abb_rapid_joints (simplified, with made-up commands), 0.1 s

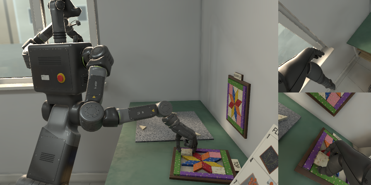R joints -49 11 63 111 26 -60 36, -2 -641 31, -1 0 -100, 19 -98 0, 30, tips 15 15 125, 15 76 125, 7 44 70, -10 41 62, -22 39 57. L joints 103 50 -57 119 83 -109 64, 386 199 478, 0 0 -100, -100 0 0, 96, tips 15 12 123, 21 -106 124, 4 -106 125, -13 -107 122, -28 -104 102. Torso joints 366. Base. Camera -929 -822 527, 89 39 -23, 39 -92 -4
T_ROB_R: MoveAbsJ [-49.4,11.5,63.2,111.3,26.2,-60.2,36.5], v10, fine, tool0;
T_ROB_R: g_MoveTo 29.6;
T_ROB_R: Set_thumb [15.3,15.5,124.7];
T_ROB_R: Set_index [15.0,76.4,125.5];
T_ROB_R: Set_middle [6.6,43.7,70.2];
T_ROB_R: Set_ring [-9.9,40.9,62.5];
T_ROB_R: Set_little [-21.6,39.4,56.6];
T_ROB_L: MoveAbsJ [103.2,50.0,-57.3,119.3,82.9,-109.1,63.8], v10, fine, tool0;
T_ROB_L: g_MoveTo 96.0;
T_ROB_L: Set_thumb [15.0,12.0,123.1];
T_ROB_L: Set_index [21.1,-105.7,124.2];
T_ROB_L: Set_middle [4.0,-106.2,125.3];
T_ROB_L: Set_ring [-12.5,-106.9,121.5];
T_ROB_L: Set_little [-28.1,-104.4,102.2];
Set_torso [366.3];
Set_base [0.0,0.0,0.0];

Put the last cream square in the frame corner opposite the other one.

T_ROB_R: MoveAbsJ [-49.2,11.5,63.2,111.0,26.1,-60.1,36.4], v20, fine, tool0;
T_ROB_R: g_MoveTo 26.0;
T_ROB_R: Set_thumb [15.6,18.3,124.6];
T_ROB_R: Set_index [14.8,73.7,124.7];
T_ROB_R: Set_middle [6.5,43.7,70.1];
T_ROB_R: Set_ring [-10.0,41.1,62.4];
T_ROB_R: Set_little [-21.2,39.4,57.4];
